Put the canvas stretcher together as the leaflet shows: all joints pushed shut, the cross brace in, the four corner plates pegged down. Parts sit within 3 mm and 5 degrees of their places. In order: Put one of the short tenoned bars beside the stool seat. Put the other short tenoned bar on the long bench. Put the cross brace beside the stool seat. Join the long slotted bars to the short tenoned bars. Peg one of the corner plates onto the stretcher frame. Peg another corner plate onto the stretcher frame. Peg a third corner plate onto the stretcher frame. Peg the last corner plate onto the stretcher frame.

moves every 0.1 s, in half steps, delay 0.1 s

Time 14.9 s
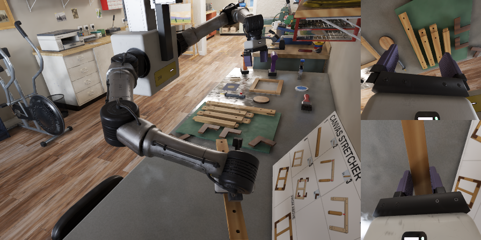C529 R527624363503583556600500494039e455574377 L587581516511598482415501448094e574532606

R498460499e500460500 L499460502e500460500
R500460500e500458500 L500460500e500458500
R501458498e500458500 L501458498e500458500
R500458500e500460500 L501458498e500460500
R500458500e500460500 L500460500e500460500
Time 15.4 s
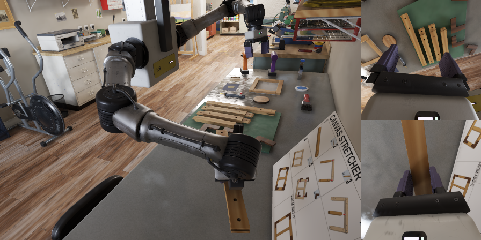C529 R527613363503583556600500494039e455563377 L587570516511598482415501448094e574521606

R500460500e500462500 L500462500e500460500
R500460500e500462500 L500462500e500462500
R500462500e500462500 L500462500e500462500
R500462500e500462500 L500462500e500462500
R500462500e500462500 L500462500e500462500
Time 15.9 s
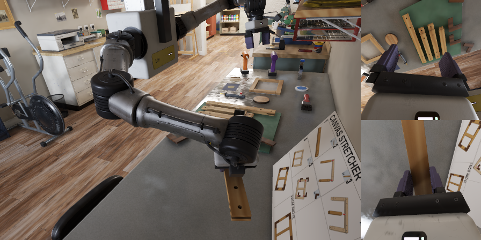C529 R527603363503583556600500494039e455553377 L587560516511598482415501448094e574511606

R500464500e500462500 L500464500e500464500
R500464500e500464500 L500464500e500464500
R500462500e500464500 L500464500e500464500
R500460500e500462500 L500462500e500462500
R501462498e500462500 L500462500e500462500
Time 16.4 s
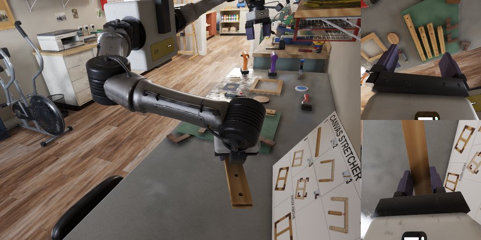C529 R527593363503583556600500494039e455543377 L587551516511598482415501448094e574501606

R501462498e500464500 L500464500e500464500
R500464500e500466500 L500466500e500466500
R500466500e500466500 L500466500e503466499
R500468500e502462501 L500468500e503462499
R500472500e502464501 L500472500e503464499
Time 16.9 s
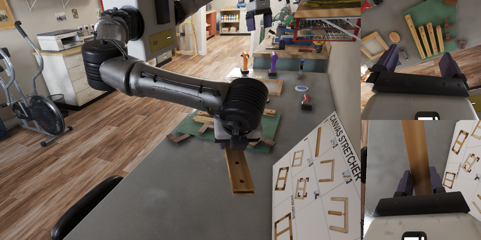C529 R527584363503583555600500494039e455534377 L587541516511598482415501448094e574492606

R500482500e500476500 L500482500e501476498
hold
hold
hold
hold
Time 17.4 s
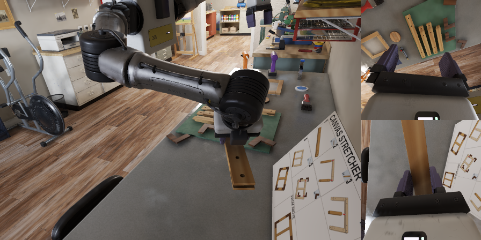C529 R527581363503583556600500494039e455529377 L587539516511598482415501448094e574487606

hold
B500500499
B500500492
B500500479
B500500464
B500500450
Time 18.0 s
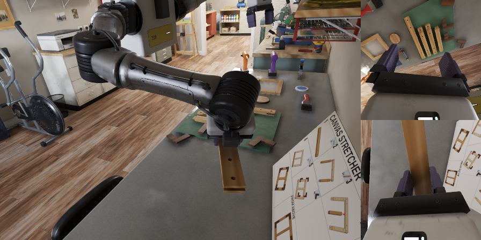C529 R520581361505583555600500491039e451529377 L587538512511598482413501451094e576487603

B500501439
B500501430
B500501426
B500500423
B500500424
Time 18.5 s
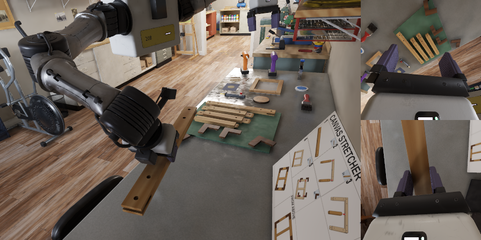C529 R480581350518583553595500467039e419529382 L580538481506598480404501473094e590487575

B500501427
L500500500 B500501434
B499500444
B499500455
B500500469
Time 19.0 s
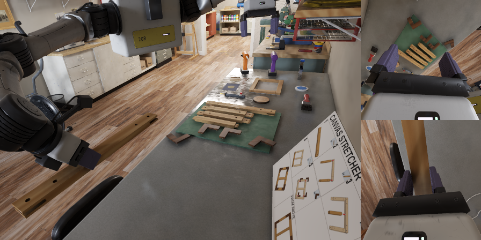C529 R438581350530583547584500446039e384529396 L566538454501598479400501497094e598487540

B500500483
hold
hold
hold
hold
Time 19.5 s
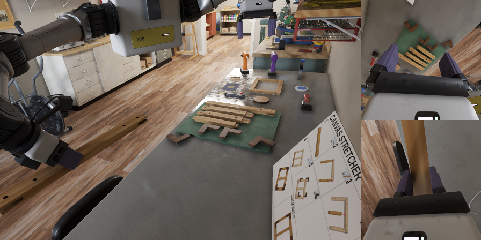C529 R430581351532583546582500442039e377529401 L563538449500598479400501501094e599487532

hold
R522520507500512500500
R546542512500524500500
R566562520500532500500
R573568522501536498500
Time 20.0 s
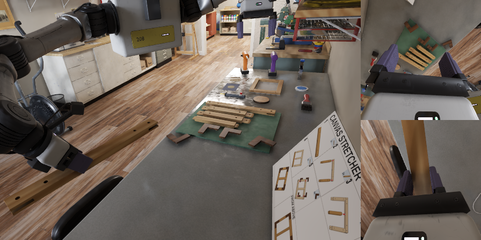C529 R436587353536583542575501434039e377531401 L563538449500598479400501501094e599487532

R576570521501540498500
R576570521498542499500
R574570520498542499500e514528500
R574568520499540497500e520526498
R574568520501540498500
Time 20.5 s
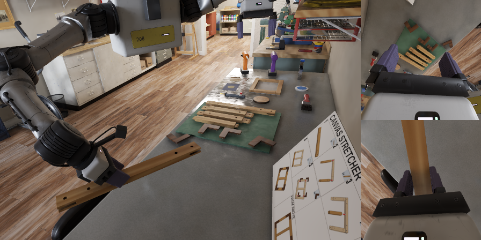C529 R455606358549583526547501412039e379539402 L562538449500598479400501501094e599487532

R574570520500540500500
R576572521498542499500
R576570521498542499500
R573570522498542499500
R574572520500540500500
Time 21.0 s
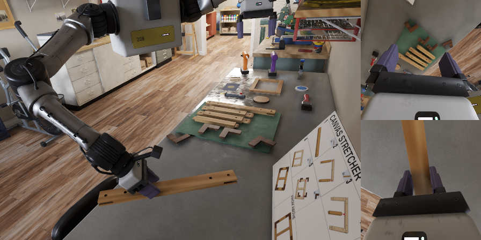C529 R475624364555583507511501401039e388547401 L562538449500598479400501501094e599487532

R567576518500534500500e568526497
R556580516498528499500 L500500500
R534580509498518499500
R514578504500510500500
R503562499
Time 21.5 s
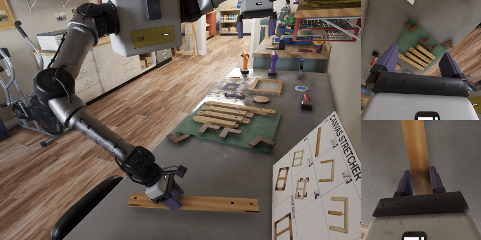C529 R488644368555583493487501401039e404556402 L563538449500598479400501501094e599487532

R498542499
R498522499
R499508497
hold
hold
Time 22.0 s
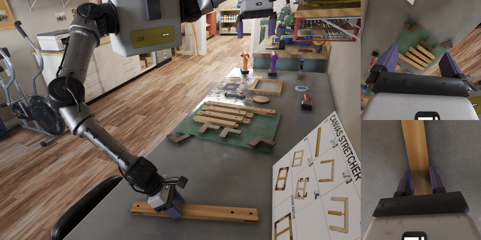C529 R488652368555583492486500401039e408564406 L562538449500598479400501501094e599487532

hold
L497502501
L493508500500502504500
L485516498498506511500
L479524496498508515500
L470532495497510520500
L462540497494512525500
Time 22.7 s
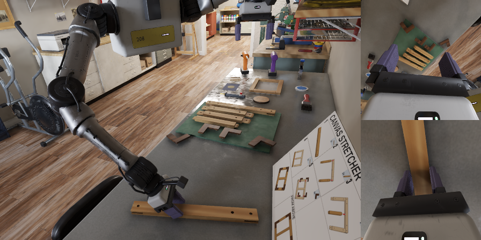C529 R488652368555583492486500401039e408564406 L560541449494597478400494504094e599489531

L454544498493512531500e508536498
L450548497491512534500e511542502
L444548498488512538500e511548502
L441548501486510541500e512556507
L441546501484508544500e511560509
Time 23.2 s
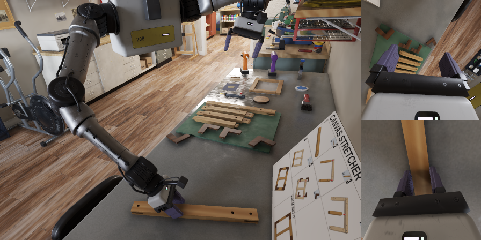C529 R488652367555583492486500401039e408564406 L548553448465590474406469516094e602500531

L442542499483504546500e510566511
L444538498479498548500e508566514
L449536499478490547500
L458536500477484545500
L468536499478476543500e501574529
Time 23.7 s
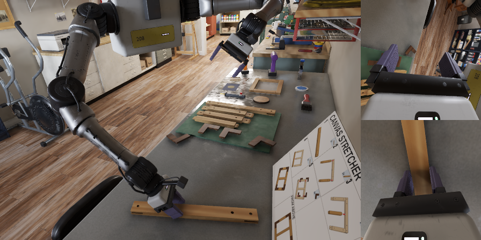C529 R488652367555583492486500401039e408564406 L533564447433564461426438525094e604516534

L481538500479468541500e500570538
L496540502481462535500e495570539
L508548505485456528500e493568545
L520556510490452520500e490562546
L531566519496446514500e488558549
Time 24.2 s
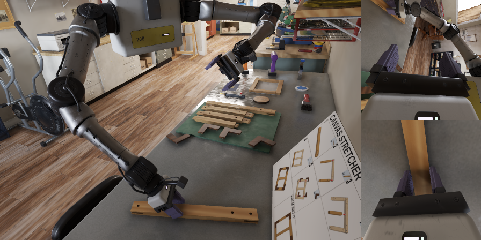C529 R488652368555583492486500401039e408564406 L529574448433531432443420519094e604534543

L540574530502444508500e486554553
L546584543509444501500e484548556
L551590555518444494500e482542555
L549594568523446489500e482536555
L547596583528450485500e482532552
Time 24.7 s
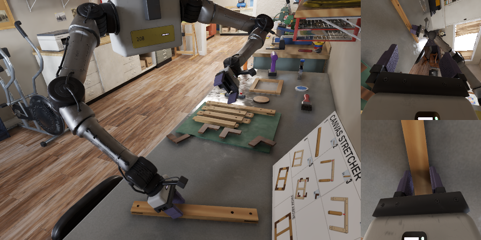C529 R488652368555583492486500401039e408564406 L539594457472532410445418488094e600547557

L542594595533456481500e482526552
L541590605539460479500e482520552
L534582613541464479500e484514549
L529572617544470478500e484510544
L523562618546476479500e485506540
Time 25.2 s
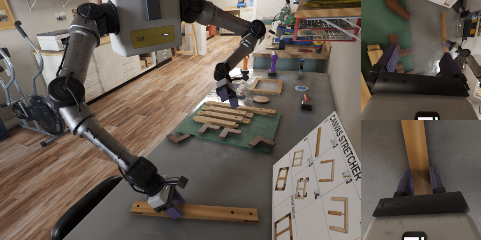C529 R488652368555583492486500401039e408564406 L550618482514560421446438443094e595553571

L517550617545480481500e487504537
L513540612542484481500e487502532
L508530601539488482500e489502529
L507522591537490485500e490500524
L505516579532492490500e492500521
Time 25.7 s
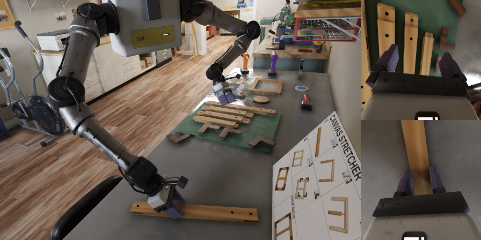C529 R488652367555583492486500401039e408564406 L554630512537580453450475417094e591554580

L502510565527496491500e494498517
L501506552520498494500e494498513
L501504536515498495500
L501502522509498496500
hold
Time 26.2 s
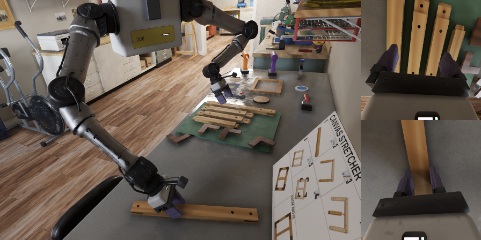C529 R488652368555583492486500401039e408564406 L555633528545586474452498412094e590554585

hold
hold
hold
hold
L500522500500500500462
L500544500
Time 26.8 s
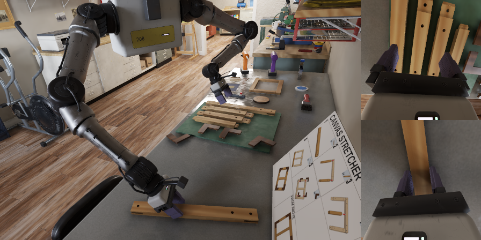C529 R488652367555583492486500401039e408564406 L555633529546586476452500412094e590554585

L500544500
L500526500
L500512500
hold
hold
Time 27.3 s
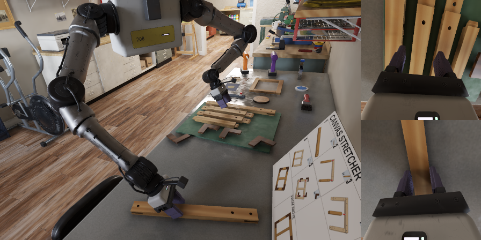C529 R488652367555583492486500401039e408564406 L555641529546586476452500412060e588558583

hold
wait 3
L502520501
L502540501
L499548502
L499540502
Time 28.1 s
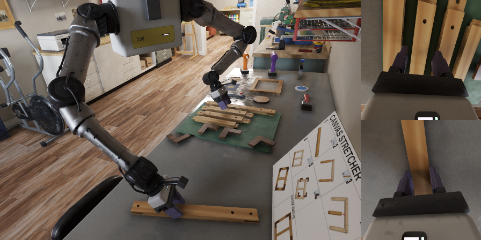C529 R488652367555583492486500401039e408564406 L555645529546586476452500412056e588560583

L500524500
L500508500
hold
L500500500500500500460
L500500500500500500460
L500500500500500500460
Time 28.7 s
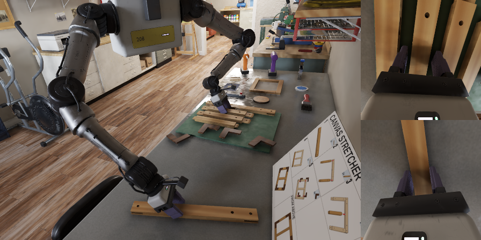C529 R488652368555583492486500401039e408564406 L555650529546586476452500412056e586563582

hold
L500500500500500500460
L500500500500500500460
L500496500
L500478500
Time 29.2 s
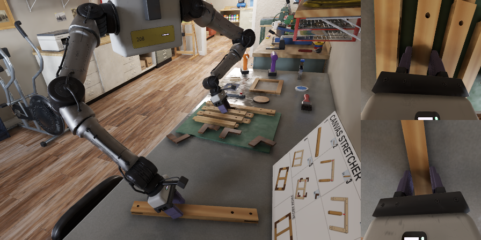C529 R488652367555583492486500401039e408564406 L555650529546586476452500412039e586563582

L501460498
L503464499
L502482501
L500494500
L498498499
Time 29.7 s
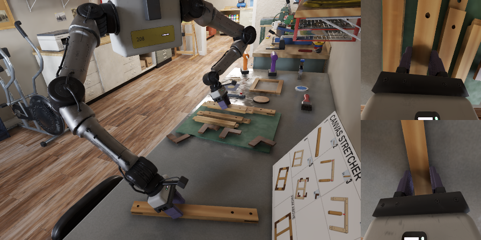C529 R488652367555583492486500401039e408564405 L555644529545586476452500412039e588560583

hold
hold
L490476486500504500500
L474456470500508500500
L451462442500516500500
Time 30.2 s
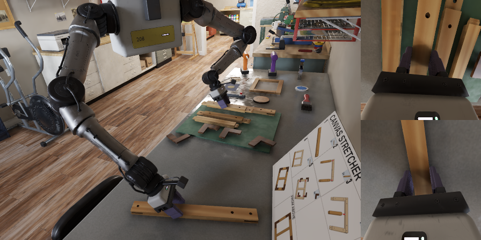C529 R488652368555583492486500401039e408564405 L553641528545586475451500413039e588560583

L434486421500524500500
L423498408500528500500
L421500407499528502500e472572419
L423500405499528502500
L423498405500528500500
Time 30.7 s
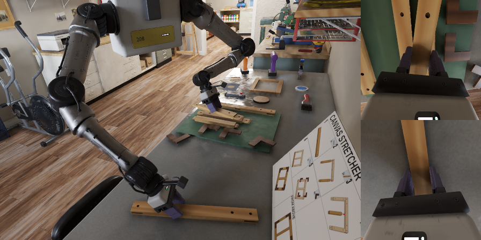C529 R488652367555583492486500401039e408564405 L536637506538586466433500426039e583574569

L420500408500528500500
L420500408500530500500
L422500409500530500500
L423498408497530501500
L422498409499528502500
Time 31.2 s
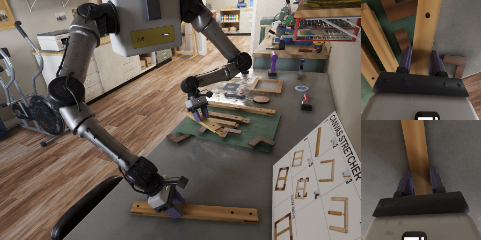C529 R488652367555583492486500401039e408564405 L516638482528586457416501446039e573588546

L422498409500528500500
L421498407500530500500
L420500408499530502500
L422500409499530502500
L422498409500528500500
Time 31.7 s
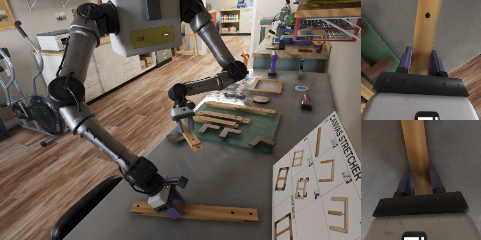C529 R488652367555583492486500401039e408564405 L495638458516586451405500469039e561593522

L420498408500528500500
L420498408499528502500
L421498411499530502500
L424498410500530500500
L422500409500528500500
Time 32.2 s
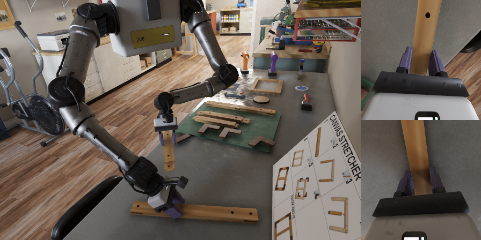C529 R488652367555583492486500401039e408564405 L475637434503586448400500495039e546590500

L425504416499526502500
L440526434499520502500
L460552454500514500500
L480566478500508500500
L496560495
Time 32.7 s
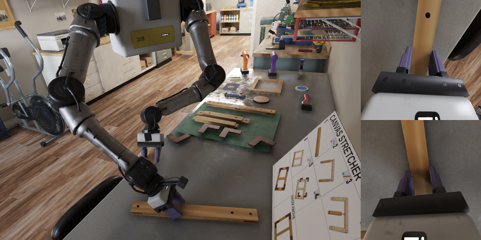C529 R488652367555583492486500401039e408564405 L459644416493586449401500514039e529585486

L503542502
R502500501 L502524504
L502510501
L502506501
hold
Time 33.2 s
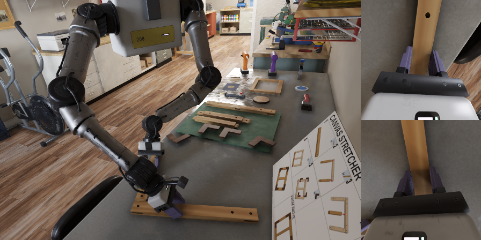C529 R488652368555583492486500401039e408564405 L459652416493585449401500514039e524587487

hold
hold
L500500500
hold
L501500498
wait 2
L500500496
L498500492
L497500486
L495500481
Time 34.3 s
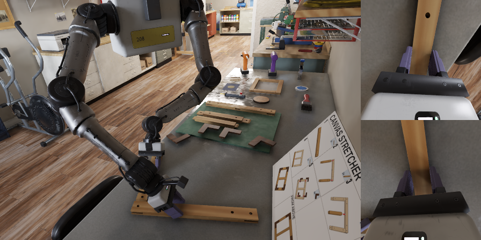C529 R488652368555583492486500401039e408564405 L460653415493586449401500514039e524587487

L496500476
L497500475
L498500473
L496500472
L497500475
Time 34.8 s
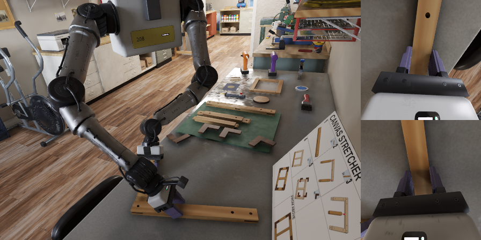C529 R488652368555583492486500401039e408564405 L459653409493586449401500514039e520585484

L497500479
L498500487
hold
hold
hold
